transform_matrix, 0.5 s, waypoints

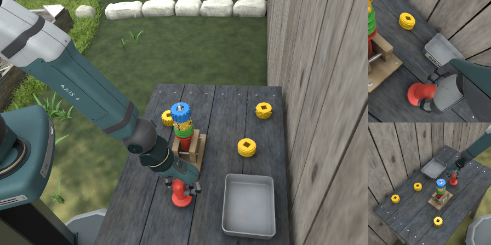R 478 -131 849, -25 12 -96, 89 -36 -27, 29, tips 14 25 124, 22 69 125, 4 69 125. Camera 481 -560 1533, 7 69 -72, 97 -22 -12
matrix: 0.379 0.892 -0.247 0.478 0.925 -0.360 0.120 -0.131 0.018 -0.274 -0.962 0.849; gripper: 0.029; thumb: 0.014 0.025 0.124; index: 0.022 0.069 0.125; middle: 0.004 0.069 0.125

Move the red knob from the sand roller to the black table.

matrix: 0.376 0.894 -0.244 0.478 0.926 -0.357 0.120 -0.131 0.020 -0.271 -0.962 0.836; gripper: 0.037; thumb: 0.014 0.020 0.124; index: 0.022 0.074 0.125; middle: 0.004 0.074 0.125
